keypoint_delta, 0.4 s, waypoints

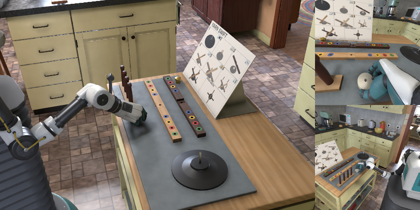R -115 814 1143, 7 88 48, 99 0 -15, 32, tips 15 14 125, 15 76 126, 6 44 74, -10 40 66, -21 39 59. Base. Camera 841, -2 55 84, 100 3 0

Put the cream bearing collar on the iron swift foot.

R500488500517500497482500502t502531494i503472492m501500495r500500495l501500495 B500500500
